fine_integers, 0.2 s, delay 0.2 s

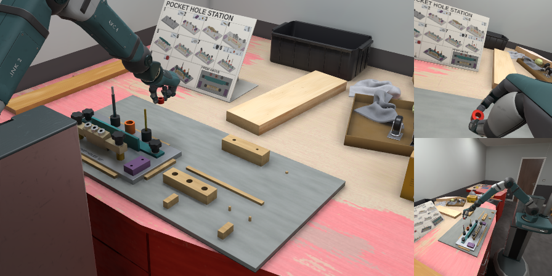R 199 -665 134, 40 -15 -91, -34 -94 0, 8, tips 16 30 125, 16 61 126, 6 45 64. Base. Camera -736 309 779, 53 -68 -50, -78 -62 1
19938,-66458,13436,29474,-5194,6513,765,1555,3023,12452,1602,6078,12573,627,4498,6445,0,0,0

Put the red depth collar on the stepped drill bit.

27878,-61981,17469,30033,-3375,6674,0,1657,3986,12253,1684,5182,12280,626,4487,6351,6,0,0
